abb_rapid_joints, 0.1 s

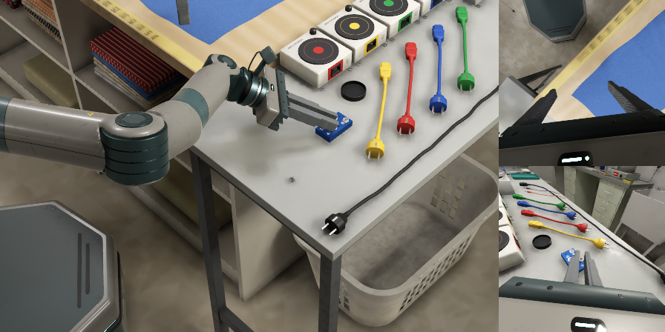R joints 98 33 -114 102 -151 65 99, 818 -189 45, 84 -7 -53, -8 -100 0, 11. L joints 101 37 -85 110 103 -98 74, 550 162 129, 0 0 -100, 0 100 0, 128. Torso joints 595. Camera 546 -1374 1235, 6 67 -74, 99 -13 -4
T_ROB_R: MoveAbsJ [98.4,33.2,-114.1,102.4,-150.6,64.6,99.1], vmax, fine, tool0;
T_ROB_R: g_MoveTo 11.4;
T_ROB_L: MoveAbsJ [101.4,37.1,-84.6,109.9,102.7,-98.4,74.2], vmax, fine, tool0;
T_ROB_L: g_MoveTo 128.0;
Set_torso [594.7];

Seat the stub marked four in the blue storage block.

T_ROB_R: MoveAbsJ [97.8,33.1,-114.1,102.0,-151.1,64.4,99.3], vmax, fine, tool0;
T_ROB_R: g_MoveTo 0.4;
